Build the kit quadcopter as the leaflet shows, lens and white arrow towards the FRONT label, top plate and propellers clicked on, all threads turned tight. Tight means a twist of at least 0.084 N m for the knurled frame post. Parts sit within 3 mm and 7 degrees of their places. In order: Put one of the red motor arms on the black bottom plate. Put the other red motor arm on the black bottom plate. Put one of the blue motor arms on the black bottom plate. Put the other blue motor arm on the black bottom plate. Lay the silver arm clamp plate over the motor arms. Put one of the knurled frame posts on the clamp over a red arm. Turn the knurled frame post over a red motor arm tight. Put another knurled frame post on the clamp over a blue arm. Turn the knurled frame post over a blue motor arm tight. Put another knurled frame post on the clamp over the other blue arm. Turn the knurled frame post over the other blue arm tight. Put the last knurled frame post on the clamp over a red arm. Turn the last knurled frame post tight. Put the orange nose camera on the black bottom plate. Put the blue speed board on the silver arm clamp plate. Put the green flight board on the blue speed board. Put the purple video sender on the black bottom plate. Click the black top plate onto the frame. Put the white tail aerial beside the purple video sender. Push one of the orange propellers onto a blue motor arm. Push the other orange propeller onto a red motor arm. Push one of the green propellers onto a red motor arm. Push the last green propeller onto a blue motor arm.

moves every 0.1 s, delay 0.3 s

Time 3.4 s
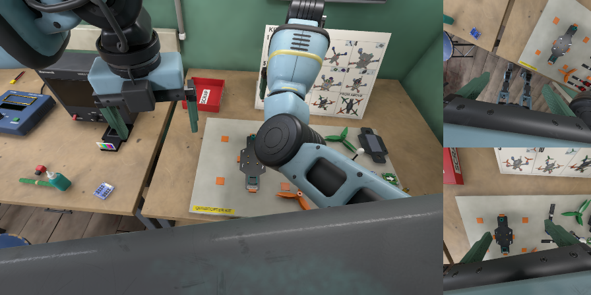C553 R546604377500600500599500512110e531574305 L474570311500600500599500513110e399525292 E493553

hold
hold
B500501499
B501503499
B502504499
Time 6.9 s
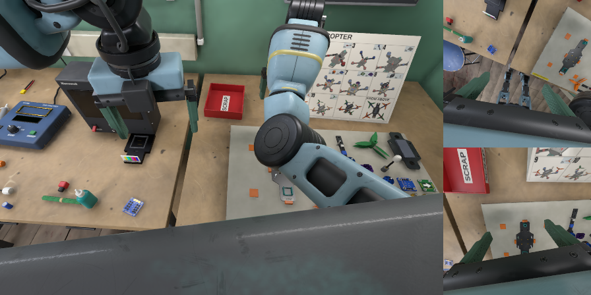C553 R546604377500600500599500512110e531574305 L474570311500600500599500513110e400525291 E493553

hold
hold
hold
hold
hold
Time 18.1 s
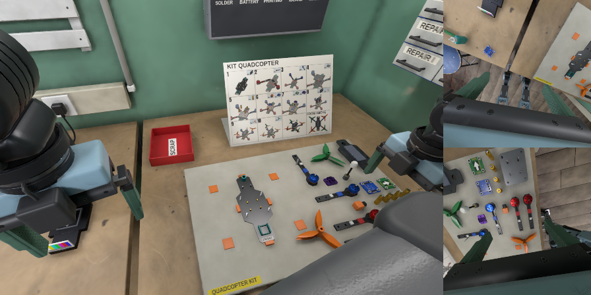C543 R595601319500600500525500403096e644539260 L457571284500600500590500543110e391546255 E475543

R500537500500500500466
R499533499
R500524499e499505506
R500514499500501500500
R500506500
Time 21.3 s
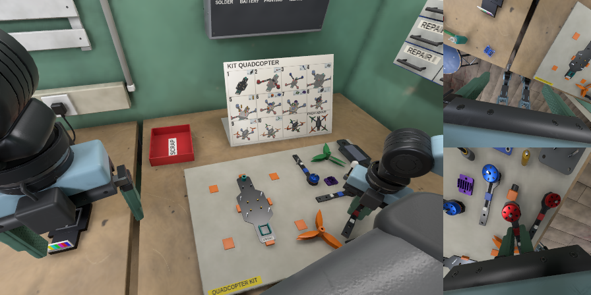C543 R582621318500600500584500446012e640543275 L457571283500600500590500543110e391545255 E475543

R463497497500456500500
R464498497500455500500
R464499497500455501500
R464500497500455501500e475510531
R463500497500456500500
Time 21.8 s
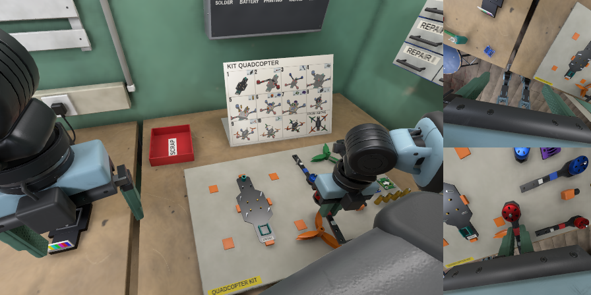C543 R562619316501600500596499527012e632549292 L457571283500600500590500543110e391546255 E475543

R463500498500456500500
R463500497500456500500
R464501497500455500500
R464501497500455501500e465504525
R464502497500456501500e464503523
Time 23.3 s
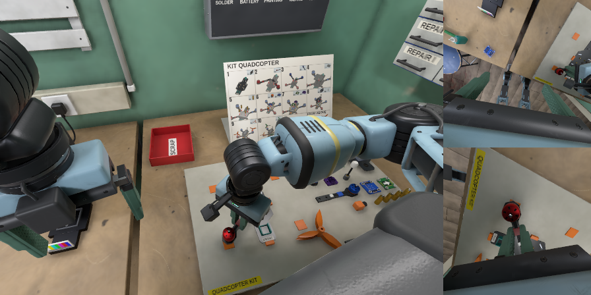C543 R511625312500600500419500559012e587562324 L457571283500600500590500543110e391546255 E475543

hold
R501503502
R501507503
R500508502
R500507501
R500506500500499500500
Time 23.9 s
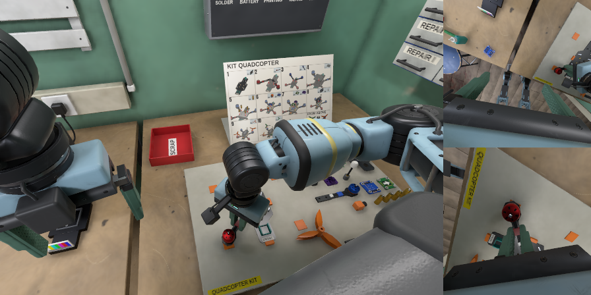C543 R512627313500600500419500558012e587562324 L457571283500600500590500543110e391546255 E475543

R500506500e499499500
R500506500
R500506500
R500507499
R499506500500501500500
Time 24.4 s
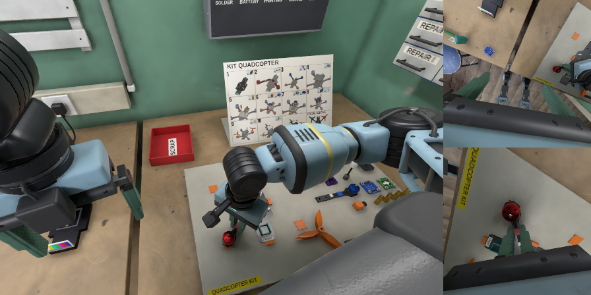C543 R511631314500600500418500558012e587563324 L457571284500600500590500543110e391546255 E475543

R497503502500505500500
R496500504500509500500
R497500503500507500500
hold
R501500500500498500500
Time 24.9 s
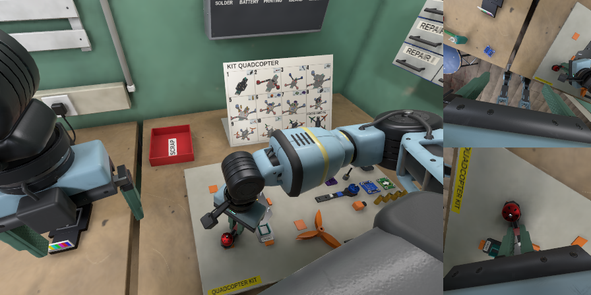C543 R510633314500600500423500563012e586565324 L457571284500600500590500543110e391546255 E475543

R502500499500495500500
hold
hold
hold
R500500500500499500510
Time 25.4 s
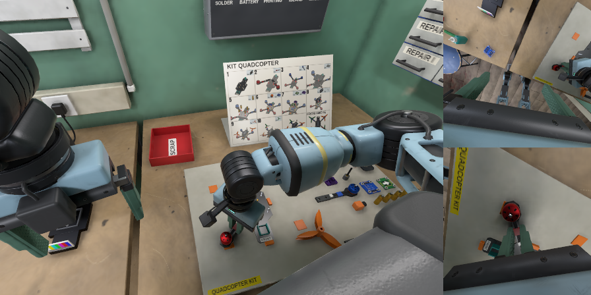C543 R511633314500600500421500562012e586565324 L457571284500600500590500543110e391546255 E475543

R500500500500499500509
hold
hold
R501495500500501500500
R501485500500502500500
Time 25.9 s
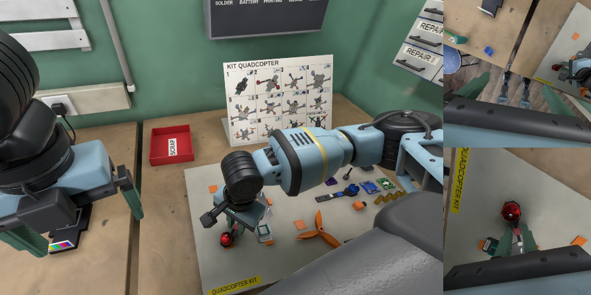C543 R511633314500600500421500561021e586565324 L457571284500600500590500543110e391546255 E475543

R511475499500504500500
R528471498500508500500
R543475497500511500504
R552483497500512500500
R556490497500512500500
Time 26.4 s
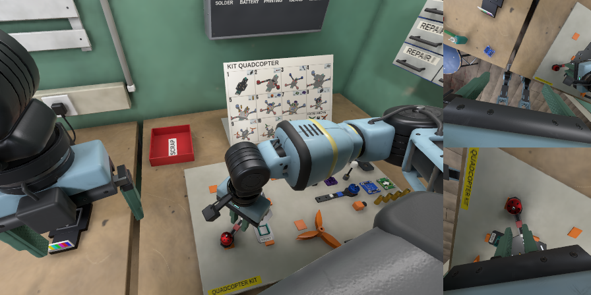C543 R517624314500600500425500566021e593560323 L457571284500600500590500543110e392546255 E475543

R556495496499512500500
R556498496499511500500
R556499497500511499500
R557500497500512499500
R557500497500512499500
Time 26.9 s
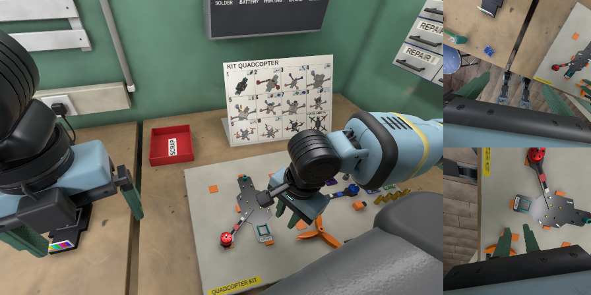C543 R545619312500600500441500581025e622553304 L457571284500600500590500543110e391546255 E475543

R557501496500511500500
R556501496500511500500e526484440
R556503496500512499500e519488443
R555504497500512499500
R547506497500510499500
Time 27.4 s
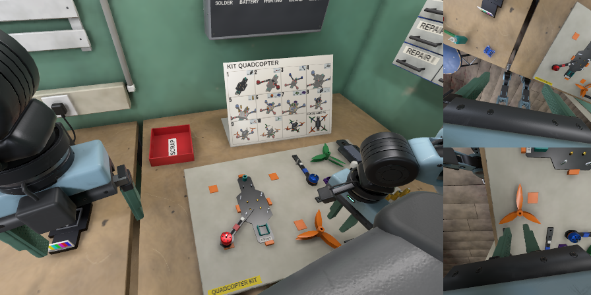C543 R576619310500600500460500592025e641543273 L457571284500600500590500543110e391546255 E475543

R533509498500507500500
R518508499500504500500
R507504500
hold
hold
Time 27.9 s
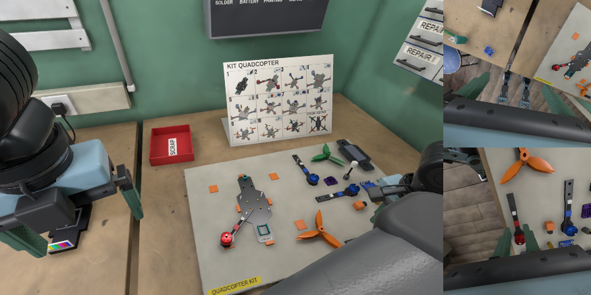C543 R597622308500600500475500597025e645538255 L457571283500600500590500543110e391546255 E475543

hold
R499509500
R499518499500501500500
R499521499
R499519500e500506508
R500516500
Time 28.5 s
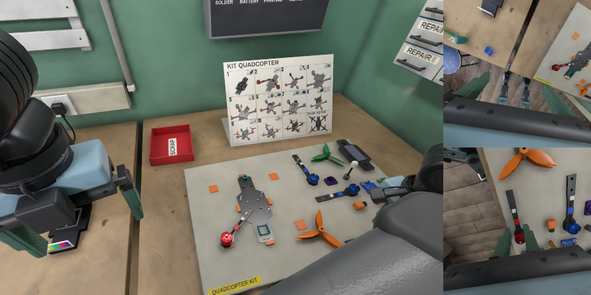C543 R597625308500600500475500597025e645538257 L457571283500600500590500543110e391546255 E475543

R500512500
R500507500
hold
hold
R500500500500500500474
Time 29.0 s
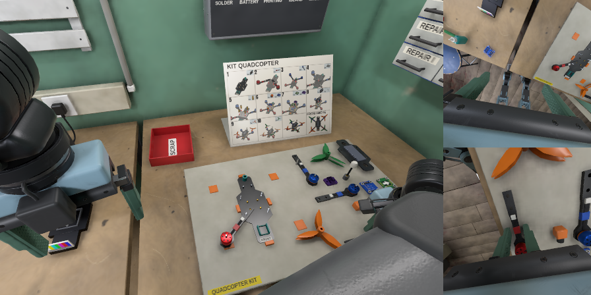C543 R597634308500600500476500597025e644540261 L457571284500600500590500543110e391546255 E475543

hold
hold
hold
hold
hold
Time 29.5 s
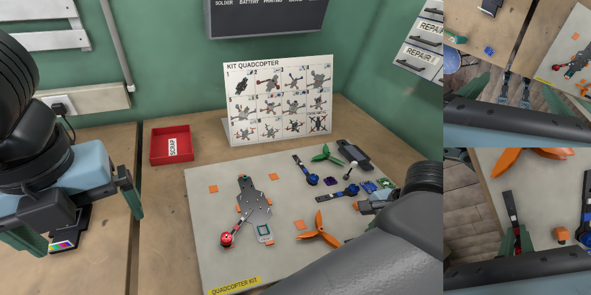C543 R597634308500600500476500597012e644540261 L457571284500600500590500543110e391546255 E475543

R499490500500502500500
R496480501500504500500
R484474504500510500500
R469473507500515500500
R457478510500517500500
R451487511500518500500
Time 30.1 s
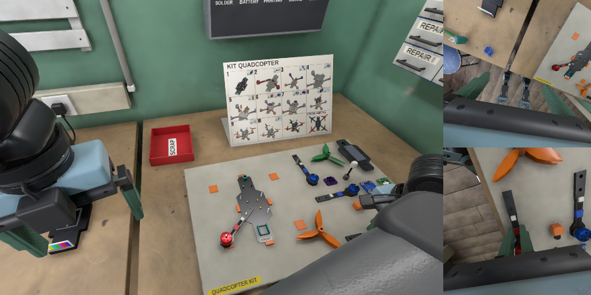C543 R594627309500600500484500599012e644540260 L457571284500600500590500543110e391546255 E475543

R449494512500519500500
R448498512500519500500
R448501511500519501500
R449503512500518501500
R451507511500518500500e463513548
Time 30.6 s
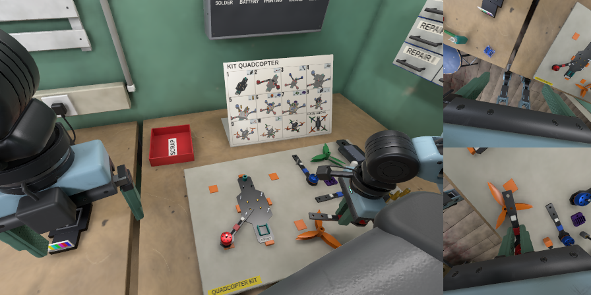C543 R569620315501600500517500598012e636547284 L457571284500600500590500543110e391546255 E475543

R454511510500517500500e464511542
R469514507500513500500
R485515503500508501500
R495509501
hold
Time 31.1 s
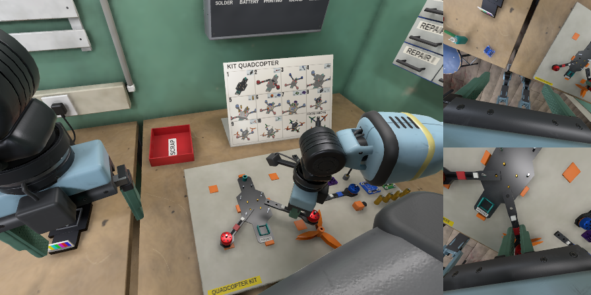C543 R545625320501600499546500589012e619554307 L457571283500600500590500543110e392546255 E475543

hold
hold
R501501500
R501502501500499499500
R501504501
R500506500
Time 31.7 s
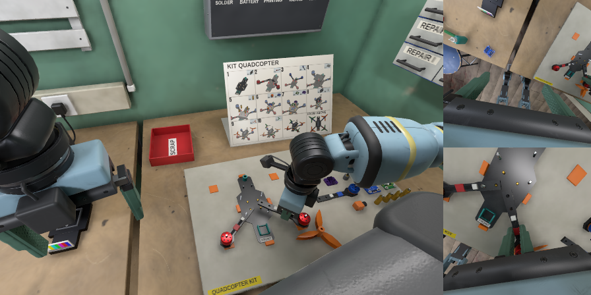C543 R544627320500600500549500587012e618555308 L457571283500600500590500543110e391546255 E475543

R500506500
R500506500
R500506500
R500507500
R500506500
